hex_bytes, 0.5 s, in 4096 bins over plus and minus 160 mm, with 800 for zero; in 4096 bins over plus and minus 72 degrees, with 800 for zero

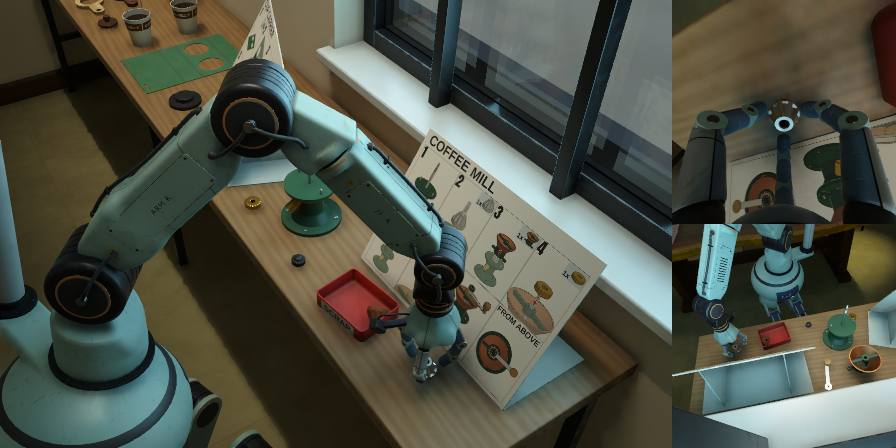R 149 961 704, 0 100 0, 35 0 94, 45, tips 0 -30 147, 26 15 146, -27 15 147. Camera 988, 0 67 74, 100 1 0

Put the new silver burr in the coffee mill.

8057FC892800800800AEE800800800800800800800800800
